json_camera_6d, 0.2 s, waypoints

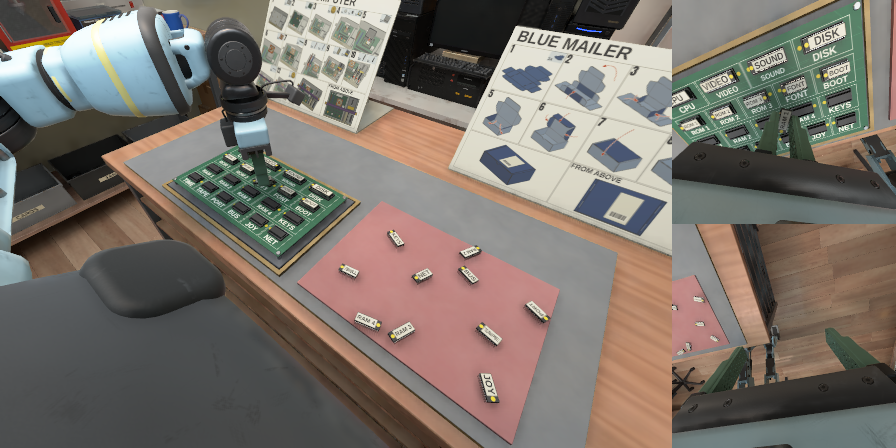R 440 118 64, 0 69 73, 77 46 -44, 110. L -140 -91 545, 1 69 72, 30 69 -66, 15. Base. Head 39 46. Camera 411, 0 -69 -73
{"right": {"position": [0.440, 0.118, 0.064], "rotation": [0.634, -0.561, 0.532, 0.774, 0.460, -0.436], "gripper": 0.110}, "left": {"position": [-0.140, -0.091, 0.545], "rotation": [0.953, -0.223, 0.203, 0.302, 0.686, -0.662], "gripper": 0.015}, "base": [0.000, 0.000, 0.000], "head": [0.686, 0.811]}

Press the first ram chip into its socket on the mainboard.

{"right": {"position": [0.440, 0.119, 0.064], "rotation": [0.633, -0.561, 0.533, 0.774, 0.459, -0.437], "gripper": 0.110}, "left": {"position": [-0.184, -0.113, 0.568], "rotation": [0.999, 0.035, -0.031, -0.047, 0.723, -0.689], "gripper": 0.008}, "base": [0.000, 0.000, 0.000], "head": [0.684, 0.811]}
